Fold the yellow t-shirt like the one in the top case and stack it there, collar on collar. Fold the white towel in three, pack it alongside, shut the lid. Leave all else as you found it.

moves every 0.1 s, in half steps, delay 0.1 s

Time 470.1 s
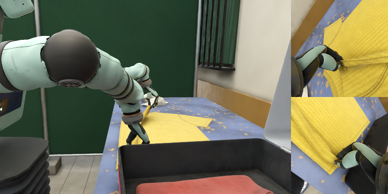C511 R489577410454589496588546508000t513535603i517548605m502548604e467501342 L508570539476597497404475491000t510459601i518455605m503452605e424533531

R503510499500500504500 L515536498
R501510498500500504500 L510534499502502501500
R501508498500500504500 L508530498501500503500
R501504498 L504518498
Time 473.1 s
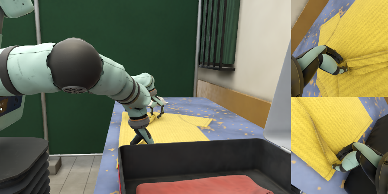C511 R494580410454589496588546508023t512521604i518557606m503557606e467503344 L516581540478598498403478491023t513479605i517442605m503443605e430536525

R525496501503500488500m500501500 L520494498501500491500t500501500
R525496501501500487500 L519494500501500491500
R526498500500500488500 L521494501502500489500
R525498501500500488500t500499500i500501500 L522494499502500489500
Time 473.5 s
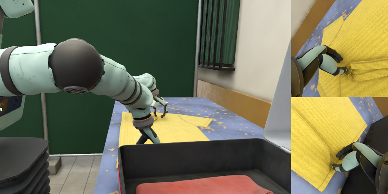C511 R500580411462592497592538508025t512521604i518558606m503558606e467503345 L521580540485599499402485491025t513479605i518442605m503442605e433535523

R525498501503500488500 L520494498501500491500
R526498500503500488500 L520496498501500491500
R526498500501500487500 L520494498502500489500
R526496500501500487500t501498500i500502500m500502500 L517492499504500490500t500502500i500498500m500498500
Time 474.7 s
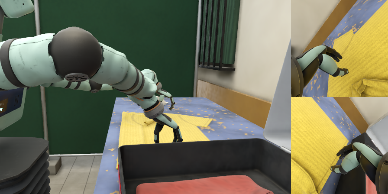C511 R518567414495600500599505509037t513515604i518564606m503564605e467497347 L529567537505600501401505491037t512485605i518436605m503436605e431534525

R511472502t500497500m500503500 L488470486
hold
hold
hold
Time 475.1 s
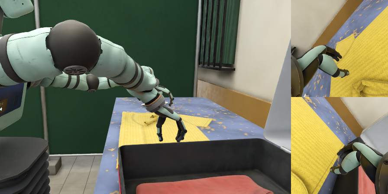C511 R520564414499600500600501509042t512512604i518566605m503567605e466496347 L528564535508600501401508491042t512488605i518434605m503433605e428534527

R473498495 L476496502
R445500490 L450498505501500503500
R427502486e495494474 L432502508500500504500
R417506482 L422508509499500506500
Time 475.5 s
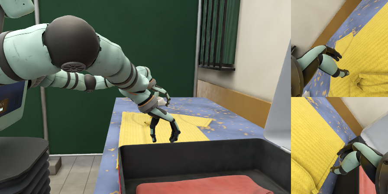C511 R510565413500600501600500509042t512512604i518566605m503567605e465494343 L519565536507600501401507491042t512488605i518434605m503433605e420535533

R411514481 L417516510499500506500
R408522481 L417526510499500506500
R414532483 L425538508499500506500
R427540486 L439546505499502506500
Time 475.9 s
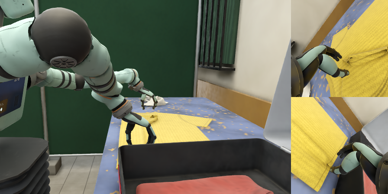C511 R491570409500600501600500509042t512512604i518566605m503567605e464492339 L501571538503600501401503491042t512488605i518434605m503433605e403535541

R448548489 L457550502499502506500
R471546494 L478546501499500506500
R497532498 L508530495
R519514500500500500500 L529512492
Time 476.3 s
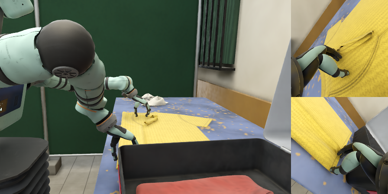C511 R484579408499600500600501509042t512512604i518566605m503567605e466498341 L497581539500600500400500491042t512488605i518434605m503433605e400538541

R529506499 L538500491
R529504499 L542496493
R528506501 L544496494
R528506501 L544496494
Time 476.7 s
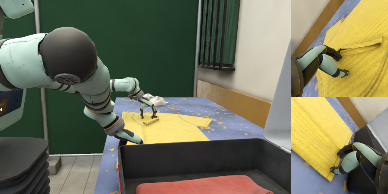C511 R491581408499600500600501509042t512512604i518566605m503567605e466500341 L507582538499600499400499491042t512488605i518434605m503433605e410541537

R529502502 L542496493
R531498503 L542494493
R532496501 L544496494
R532496501 L544496494
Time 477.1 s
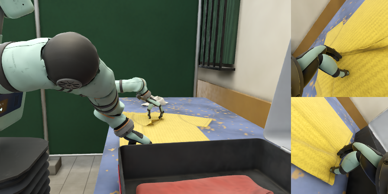C511 R499582409499600500600501509042t512512604i518566605m503567605e467501342 L517582537499600500400499491042t512488605i518434605m503433605e420541531

R531498500 L544496494
R531498500 L544496494
R532498501 L542494493
R532498501 L542494493
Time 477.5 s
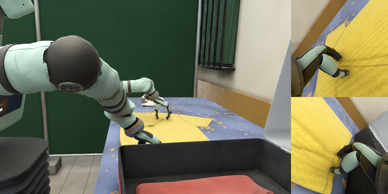C511 R506582410499600500600501509042t512512604i518566605m503567605e467503343 L527582536499600499400499491042t512488605i518434605m503433605e432540523

R532498501 L544496494
R532494501 L539492493502500497500
R528476503 L521474489504500490500
R525456508 L504456486502498485500
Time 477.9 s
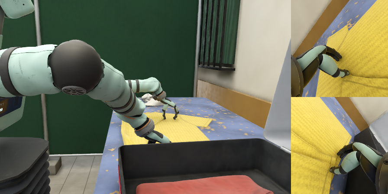C511 R514581411499600500600501509043t513511604i518566605m503567605e467503344 L536580535502600500400502492042t512488605i518434605m503433605e440535515

R523446512 L496450488502498482500
R523452509 L495452490502500482500
R514470504 L496470491
L499488495500500496500
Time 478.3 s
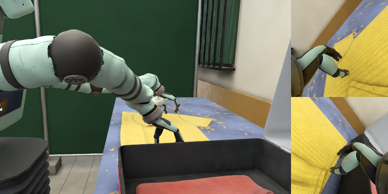C511 R518571413499600500600501509043t513511604i518566605m503567605e467499346 L536572533513599502401513491042t512488605i518434605m503433605e435537521

hold
hold
hold
hold
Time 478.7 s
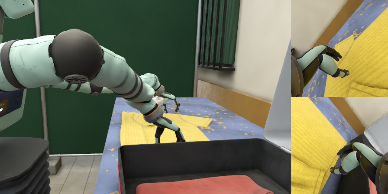C511 R519572413499600500600501509043t513511604i518566605m503567605e467499346 L536572533514599502401514491042t512488605i518434605m503433605e434537521

R497496498 L495494497
R497496498 L495494497
L495494497
hold
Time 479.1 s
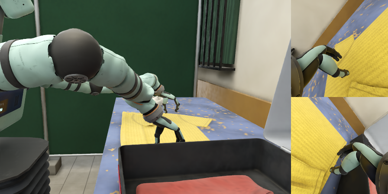C511 R518571413499600500600501509043t513511604i518566605m503567605e467499346 L536571533514599501401514491042t512488605i518434605m503433605e434537521

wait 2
R496496500 L494496499
R493496500 L490496501 B502500499
R491496504 L485494502 B504501497
R491498504500498500500 L482496503500498500500 B505501496
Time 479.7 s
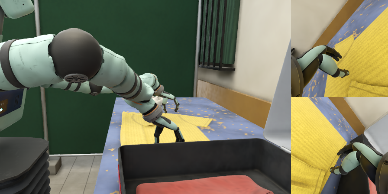C511 R518571413500600500600500509043t513511604i518566605m503567605e467499346 L535571533514599502401514491042t512488605i518434605m503433605e433538523

R487498506 L478498505 B506501495
R482496506500498500500 L473496507500498500500 B508501495
R480498506 L469496509 B509501494
R479498508500496500500 L465496511500496500500 B510502492
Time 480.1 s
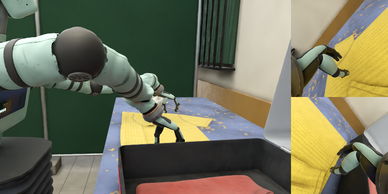C511 R518571413500600500600500509043t513511604i518566605m503567605e470498346 L535571533514599502401514491042t512488605i518434605m503433605e433539527

R476498509 L462496512 B511502491
R475496510500496500500 L458496514499496502500 B512502491
R471498513 L457496513499496502500 B513502491
R471498513500496500500 L454496514500496500500e462492528 B514503490
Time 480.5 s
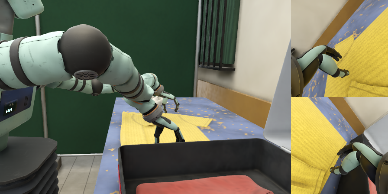C511 R518571413500600500600500509043t513511604i518566605m503567605e473497345 L535571533514599501401514491042t512488605i518434605m503433605e433539533

R469496512500496500500 L450498516500496500500 B515503489
R467496515502496501500 L449498518499496502500 B515502489
R467498515502496501500 L450496516499496502500 B515502489
R467498512500494500500 L448494515500496500500 B516503488
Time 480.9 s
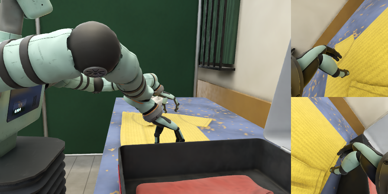C511 R518571413499600500600501509043t513511604i518566605m503567605e477496344 L535571533513599501401514491042t512488605i518434605m503433605e433537539

R466496514500494500500 L446496519500496500500 B516503488
R467498515500496500500 L446498519500496500500 B516503489
R467498515500496500500 L446496519500496500500 B516503489
R467496515500496500500 L447496517499496502500 B516502488
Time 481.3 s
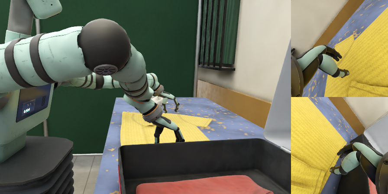C511 R518571413500600500600500509043t513511604i518566605m503567605e482495344 L535571533514599502401514491042t512488605i518434605m503433605e433532544

R468496513500496500500 L448496515499494502500 B516502488
R468498513500494500500 L450496516 B515503489
R468498513e503506507 L452496517500496500500 B514503489
R470496515500496500500 L455496517500496500500 B514502490
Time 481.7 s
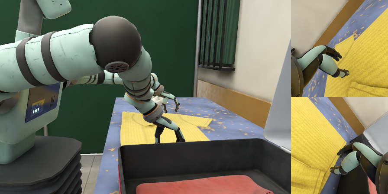C511 R518571413500600500600500509043t513511604i518566605m503567605e486494344 L536571533514599501401514491042t512488605i518434605m503433605e434524547

R472496511 L457496513501496503500 B513502491
R476498509502496501500 L459496513501496503500 B512502491
R476498509 L462496512 B511502492
R478496510500498500500 L466496510500498500500 B510502493
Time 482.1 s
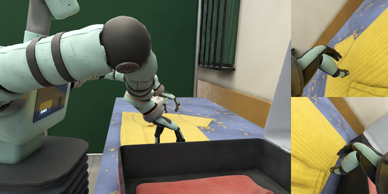C511 R519571413500600501600500509043t513511604i518566605m503567605e490494343 L536571533514599501401514491042t512488605i518434605m503433605e436518548

R480496509500498500500 L469496509 B509501494
R484498507500498500500 L473496507500498500500 B507501495
R486498503500498500500 L478496505 B506501495
R489496503 L482496506500498500500 B505501496
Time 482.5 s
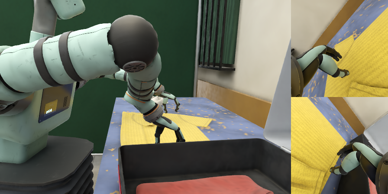C511 R519571413500600501600500509043t513511604i518566605m503567605e492494343 L536571533514599501401514491042t512488605i518434605m503433605e436519549

R492496502500498500500 L487496502 B503501498
L491496499
hold
hold
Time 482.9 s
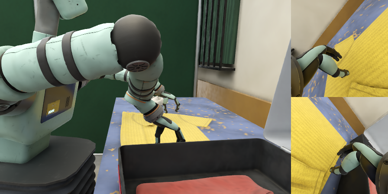C511 R519571413500600500600500509043t513511604i518566605m503567605e493493343 L536571533514599501401514491042t512488605i518434605m503433605e436519549

hold
L498496499
hold
hold
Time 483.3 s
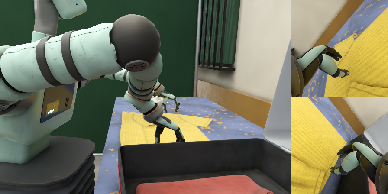C511 R519571413499600500600500509043t513511604i518566605m503567605e493493343 L536571533514599501401514491042t512488605i518434605m503433605e436519549

R516496500498500499500 L515496502499500502500
R534496502497502501500 L536494506501500503500
R548498501496504500500 L552492511501500503500
R557498502 L562492514500500504500
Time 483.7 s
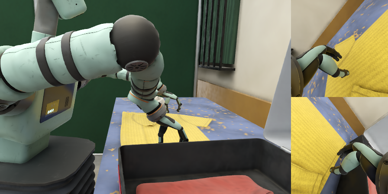C511 R524571413499600499600501508043t513511604i518566605m503567605e493494345 L541571534512599501401512491042t512488605i518434605m503433605e444516548

R565496505496502500500 L567492517500500504500
R569498507494504499500 L572494516500500504500
R571500506494504499500 L578498515501500505500
R575502504494504499500 L582500512501500505500
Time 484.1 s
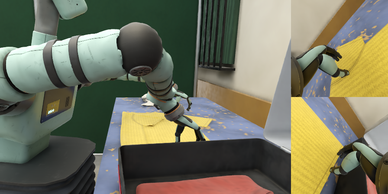C511 R539572415499600494600501506043t513511604i518566605m503567605e495497351 L557571538507600500401507491042t512488605i518434605m503433605e460526543

R573504503495504497500 L582502512500500504500
R569506502495504497500 L577506512500500504500
R564510502494504499500 L569512509502500504500
R556514501495502497500 L560516509502500504500
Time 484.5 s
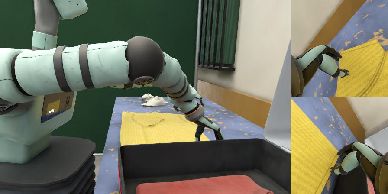C511 R556573416499599490600502502043t513511604i518566605m503567605e496504361 L575573542502600499400502491042t512488605i518434605m503433605e480532529

R542518500497502498500 L547520508
R530518497497502498500 L532522501503500502500
R514512497 L514514497
hold
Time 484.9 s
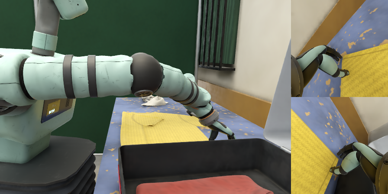C511 R565578416499599486600502501043t513511604i518566605m503567605e496510367 L585577544500600499400500491042t512488605i518434605m503433605e495529515

hold
hold
hold
hold
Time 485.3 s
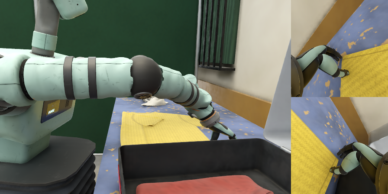C511 R565578416499599486600501501043t513511604i518566605m503567605e496510367 L585578544500600500400500491042t512488605i518434605m503433605e495529515

R499498497 L494496491
hold
hold
hold
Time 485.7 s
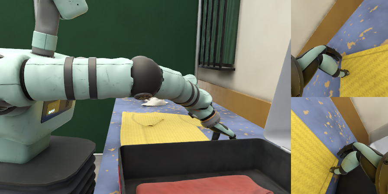C511 R565578416499599486600501501043t513511604i518566605m503567605e495510367 L586578544500600500400500491042t512488605i518434605m503433605e494529515

R497502498 L493500493
R495508497 L492506490
R493510496503500499500 L492510490
R493510496 L494512491
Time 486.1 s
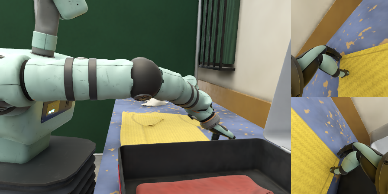C511 R565580416500599487600501501043t513511604i518566605m503567605e496511367 L585580543500600500400500491042t512488605i518434605m503433605e494531516

R495510497 L492510490
R495508497 L491508492
hold
hold
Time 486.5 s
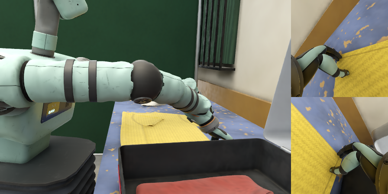C511 R565582416500599488600501501043t513511604i518566605m503567605e496512366 L585583542500600500400500491042t512488605i518434605m503433605e493533516

R497496498
hold
R497496498503500499500
hold
R497498498500500500500
hold
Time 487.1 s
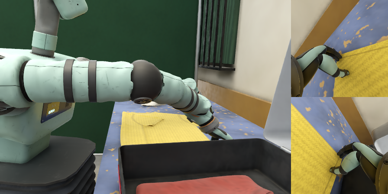C511 R565582416500599489600500501043t513511604i518566605m503567605e496512366 L585583542500600500400500491042t512488605i518434605m503433605e493533516

hold
hold
hold
R497500498 L493498496
R497502498 L493502496
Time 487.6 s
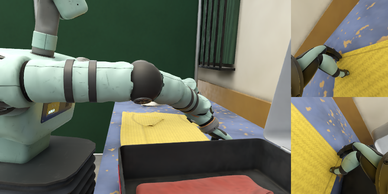C511 R565583416500599488600500501043t513511604i518566605m503567605e496513366 L585583542500600500400500491042t512488605i518434605m503433605e493533516

R497502498 L495504497
R498502496 L495504497
R498504496 L493506496
R498506499
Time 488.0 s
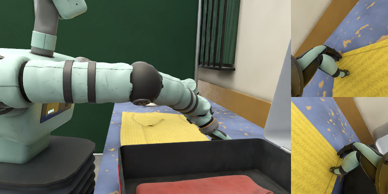C511 R564584416500599488600500501042t513512604i518567605m503567605e496513366 L585584542500600500400500491042t512488605i518434605m503433605e494532514

Ri500500501 Lm501500500
Rt500502500m500499500 Lt501494499i500503500m500501500
R499504497t501515498i500491499m500495499 Lt502483497i500510499m500505499
Rt502528493i499483497m501490498 Lt503473493i500517497m500509498
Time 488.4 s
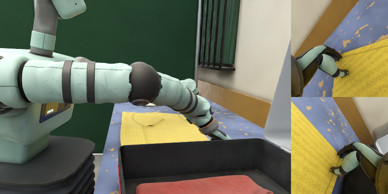C511 R564583416500599488600500501038t512515604i518566605m503565605e496514366 L585584542500600500400500491035t512483604i518436605m503434605e494532514

Rt503534488i499477494m501488496 L497504498t503471491i500519496m500511498
R497502498t503526489i500481494m500488497 Lt502477491i499516495m500511498
Rt501510497i500491498m500493499 Lt501492498i500508498m500507500
Rt501505499i500494499 L491500499t500497499i500505499m500503500
